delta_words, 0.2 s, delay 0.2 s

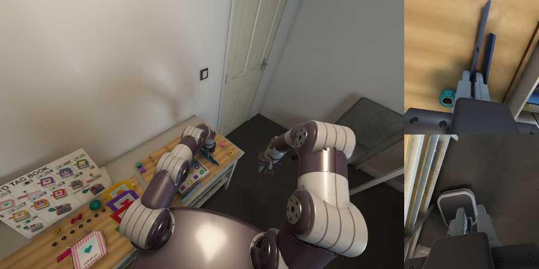R 331 690 359, 0 100 0, 98 0 -21, 20. L 45 842 558, 1 100 1, -74 1 -67, 9. Base. Camera 1711, 0 74 67, 100 0 0

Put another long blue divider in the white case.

R right 0 tipaway 0 L down 1 tipaway 0 close 9
